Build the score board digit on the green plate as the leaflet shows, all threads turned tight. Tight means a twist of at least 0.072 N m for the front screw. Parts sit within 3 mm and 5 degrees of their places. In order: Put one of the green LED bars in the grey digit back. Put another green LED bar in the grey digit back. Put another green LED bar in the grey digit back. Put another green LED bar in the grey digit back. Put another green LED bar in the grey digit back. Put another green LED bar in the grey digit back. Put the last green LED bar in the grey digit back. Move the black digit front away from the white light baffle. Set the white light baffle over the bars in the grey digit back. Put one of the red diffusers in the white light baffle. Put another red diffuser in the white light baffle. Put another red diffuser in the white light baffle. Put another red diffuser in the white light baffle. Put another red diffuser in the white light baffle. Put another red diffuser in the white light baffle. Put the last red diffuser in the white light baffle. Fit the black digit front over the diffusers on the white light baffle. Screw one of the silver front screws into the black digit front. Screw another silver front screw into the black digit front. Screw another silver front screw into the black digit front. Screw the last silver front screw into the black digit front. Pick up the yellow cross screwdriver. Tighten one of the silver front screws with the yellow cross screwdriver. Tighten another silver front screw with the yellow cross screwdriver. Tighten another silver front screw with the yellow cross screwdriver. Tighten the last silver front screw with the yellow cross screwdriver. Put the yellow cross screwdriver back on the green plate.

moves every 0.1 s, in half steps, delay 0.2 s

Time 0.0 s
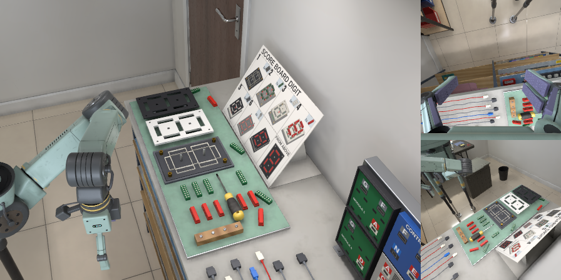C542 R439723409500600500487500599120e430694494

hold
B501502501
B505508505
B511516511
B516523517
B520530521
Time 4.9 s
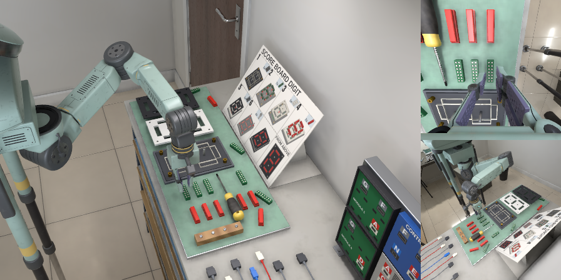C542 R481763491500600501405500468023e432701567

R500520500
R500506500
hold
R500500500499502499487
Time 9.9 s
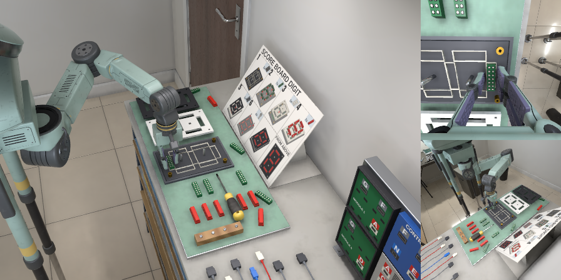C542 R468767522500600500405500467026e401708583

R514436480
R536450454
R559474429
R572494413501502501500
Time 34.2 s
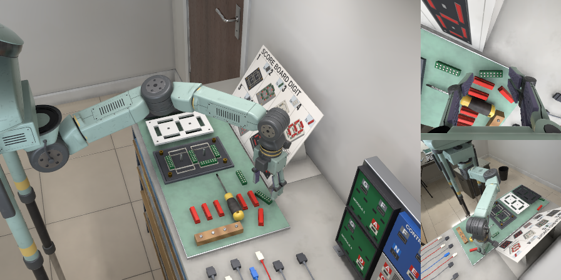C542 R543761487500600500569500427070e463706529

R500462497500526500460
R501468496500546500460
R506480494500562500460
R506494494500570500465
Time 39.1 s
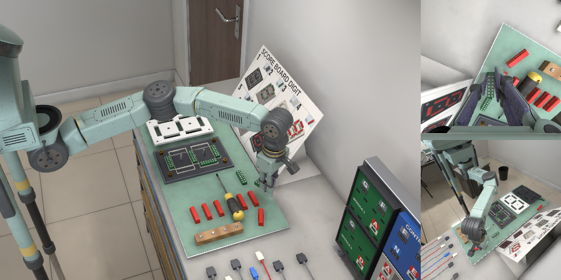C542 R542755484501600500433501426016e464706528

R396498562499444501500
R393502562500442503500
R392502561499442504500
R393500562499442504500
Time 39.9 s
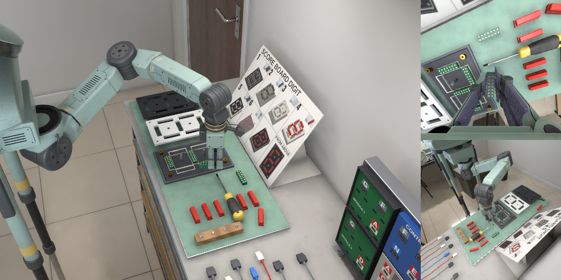C542 R499753509501600501507501400016e430697567

R439538535500466503500e444526540
R467546518500482503500e480552531
R490540507e498546518
R497528503
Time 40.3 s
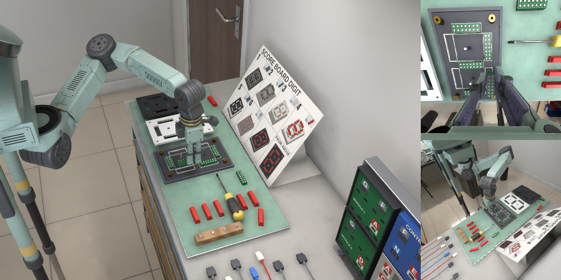C542 R486759517500600500531500405016e417701576

R500514500
R500506500
hold
hold
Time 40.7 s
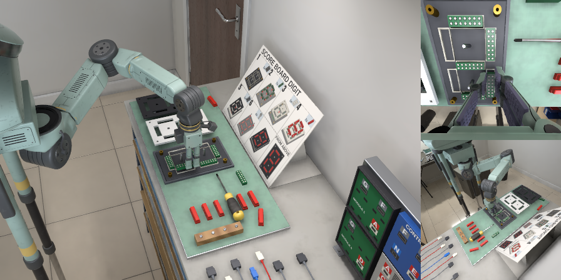C542 R486763517500600500532500405016e418704577

hold
R503502500501498493500
R503504500503496486500
R501508501503498489500
R500508500
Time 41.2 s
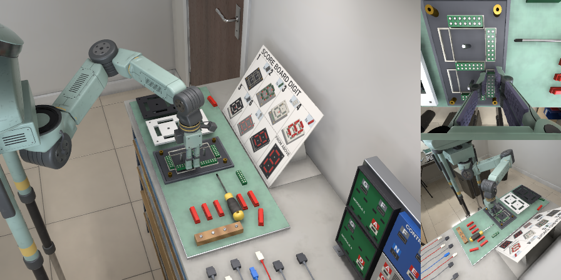C542 R486764517503600501533500405016e416703577

R497508500
R494504497
R496510499499500507500
R503514500496500513500
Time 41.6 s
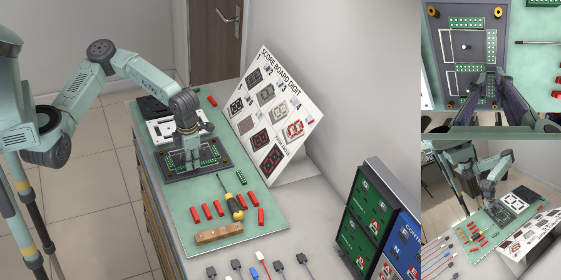C542 R486765517507600502533500406016e415704578

R503516500496500513500
hold
R500510500
R499506499
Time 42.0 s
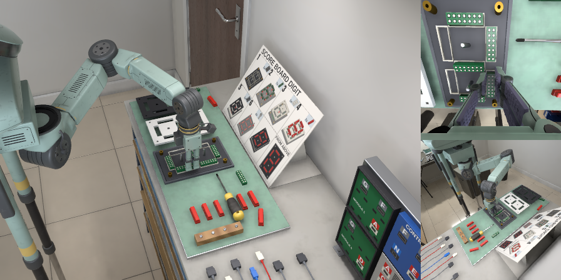C542 R486766517500600501533501406016e418705577

R499506499500500500510
hold
hold
hold
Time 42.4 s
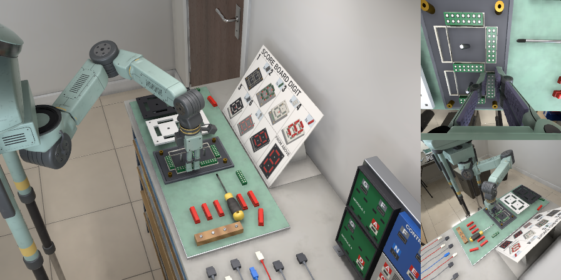C542 R486767517500600501533501406019e418705577

R500496500
R501482501
R501464501
R507442499500508500500
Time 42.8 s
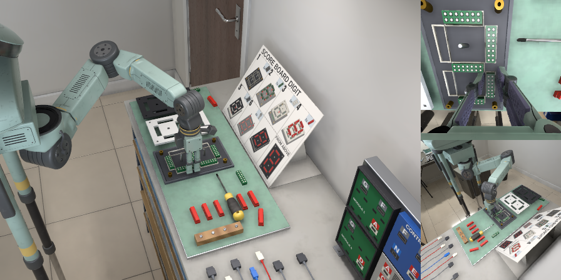C542 R486767517500600500533500406026e418704577

R517432495500520500503
R538448491500540500500
R552480488500558500500
R561498485500568500500
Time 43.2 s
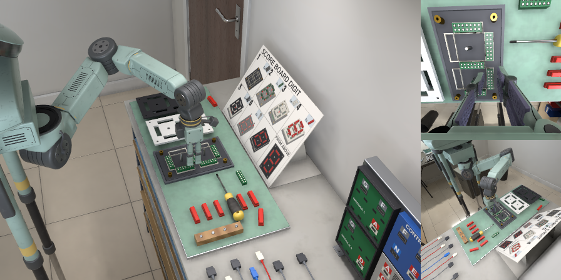C542 R488754517500600500523500403027e421700574

R565500484500572500500
R567500482500574500500
R564502482500572500500
R564502482500574500500
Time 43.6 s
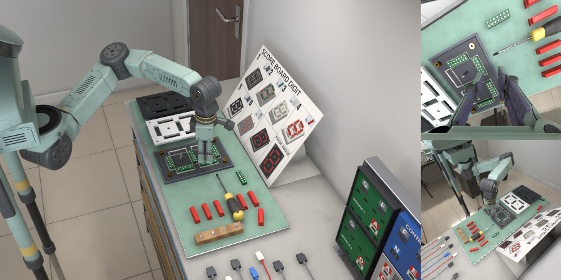C542 R501753513500600500475500403029e432704568

R562500484501572499500
R564500485500572497500
R564502485500572497500
R557512487501564499500
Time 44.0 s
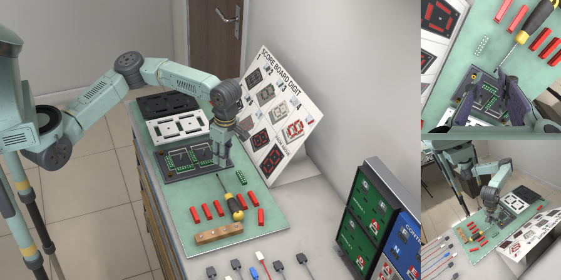C542 R515753510499600500429500429029e443708560

R548520486501554499500
R528528492500534500500
R511530497499514499500
R503524500500504497500
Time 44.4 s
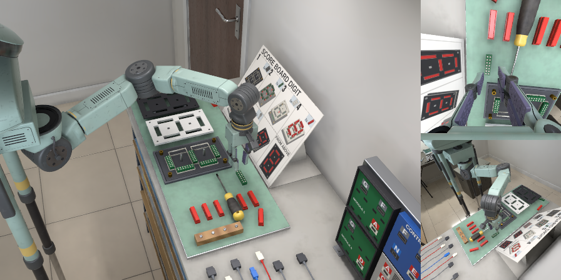C542 R526756507499600500406500465029e450711553

R501514501
R500506500
R500504500
hold
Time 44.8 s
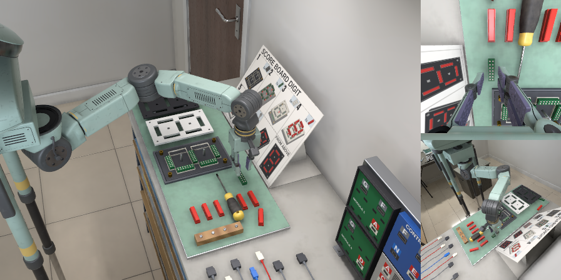C542 R527760507500600500405500468029e450713554

hold
hold
R499516499
R499532499
R499540499
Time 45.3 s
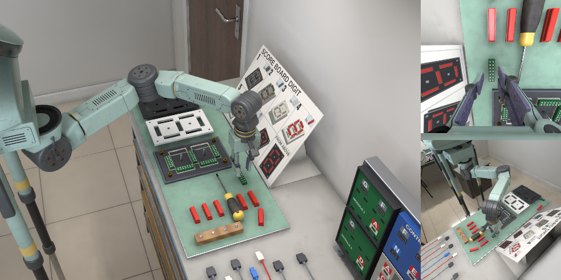C542 R526761507500600500405501468029e450713554

R500534500
R500522500
hold
hold
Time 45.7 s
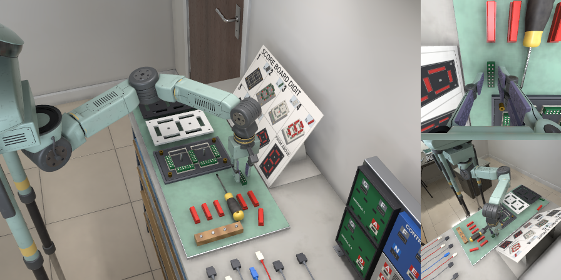C542 R526768507500600500405500468029e450717555

R500500500500500500482
hold
hold
hold
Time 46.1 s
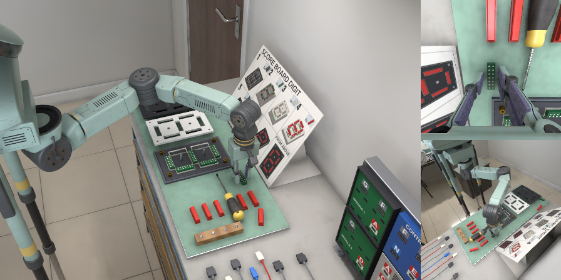C542 R526769507500600500405501468025e450717555

hold
hold
R500500500500500500494
hold
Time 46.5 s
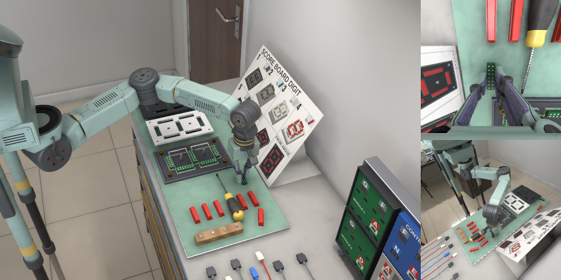C542 R526769507500600500405500468016e450717555

hold
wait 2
R500480500
R499458501
R494432506500494500500
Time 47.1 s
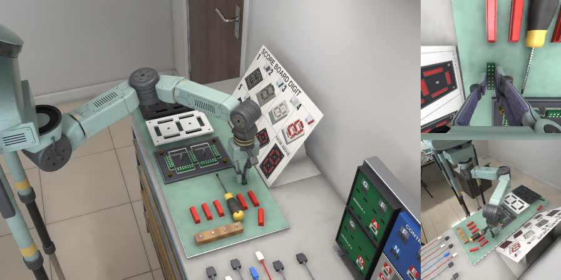C542 R526768507500600500405500468016e450716555

R487422513500482500500
R473442529499462501500e476476521
R458472546499442501500
R448494556500430500500
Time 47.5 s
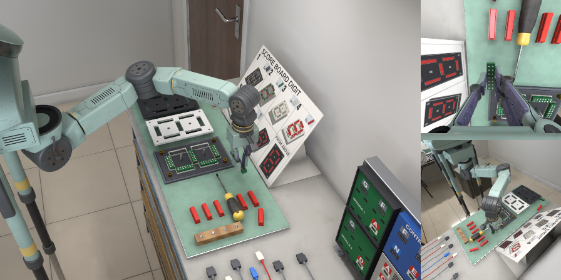C542 R523754510501600500410501456016e447709556

R447500557500428500500
R444500557499426501500
R446500559500426503500
R444500560500424503500
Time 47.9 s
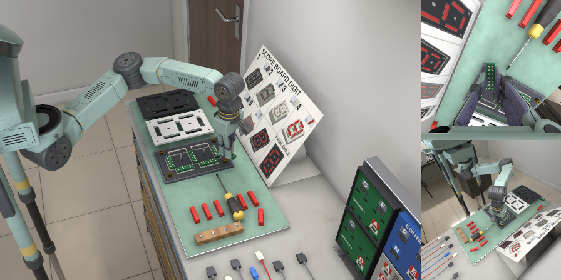C542 R512753522501600500444500417016e435708567

R444500557499426501500
R446500559500424500500
R448504556501428501500
R454520548501438501500
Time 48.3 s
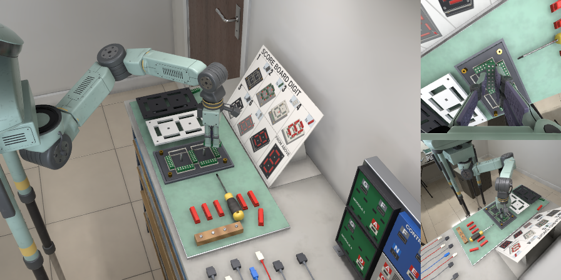C542 R501753534501600500496500400016e421705576

R466534536500452500500
R480542522500472500500
R491542511
R499530501
